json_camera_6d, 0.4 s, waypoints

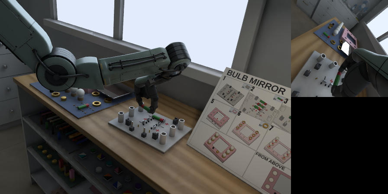R 4 34 910, 2 86 52, -65 -39 66, 28, tips 19 25 148, 19 90 150, 8 53 82, -13 50 73. Base. Camera 498, 9 -90 -43
{"arm": {"position": [0.004, 0.034, 0.910], "rotation": [-0.763, 0.345, -0.547, -0.647, -0.386, 0.658], "gripper": 0.028, "thumb": [0.019, 0.025, 0.148], "index": [0.019, 0.090, 0.150], "middle": [0.008, 0.053, 0.082], "ring": [-0.013, 0.050, 0.073]}, "base": [0.000, 0.000, 0.000]}

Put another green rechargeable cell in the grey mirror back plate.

{"arm": {"position": [0.034, 0.055, 0.912], "rotation": [-0.617, 0.435, -0.656, -0.787, -0.330, 0.522], "gripper": 0.013, "thumb": [0.019, 0.029, 0.148], "index": [0.019, 0.084, 0.150], "middle": [0.008, 0.053, 0.083], "ring": [-0.013, 0.049, 0.073]}, "base": [0.000, 0.000, -0.001]}
